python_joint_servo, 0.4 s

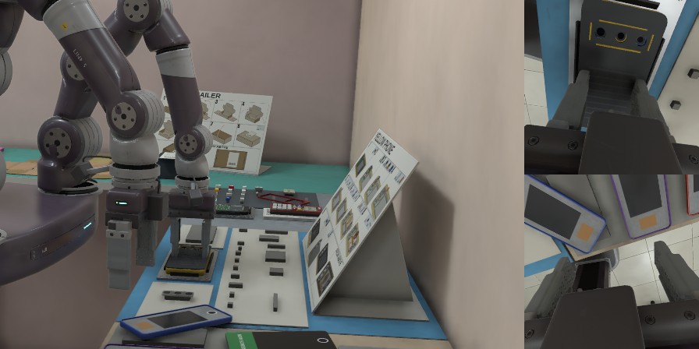R joints 7 8 8 125 0 39 -7, 353 -225 123, 0 0 -100, 0 -100 0, 94. L joints -2 16 17 132 0 16 102, 325 178 28, 0 0 -100, 99 16 0, 50. Torso joints 666. Base. Camera 694 -1142 455, -17 97 -19, 98 18 5
right.servo_j([0.122, 0.143, 0.131, 2.190, 0.000, 0.678, -0.122])
right.gripper.move(0.094)
left.servo_j([-0.039, 0.275, 0.293, 2.299, -0.006, 0.273, 1.777])
left.gripper.move(0.050)
torso.move(0.666)
base.move(0.000, 0.000, 0.000)

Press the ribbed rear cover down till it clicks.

right.servo_j([0.120, 0.144, 0.129, 2.186, -0.001, 0.684, -0.120])
left.servo_j([-0.039, 0.307, 0.313, 2.287, -0.007, 0.237, 1.778])
torso.move(0.664)
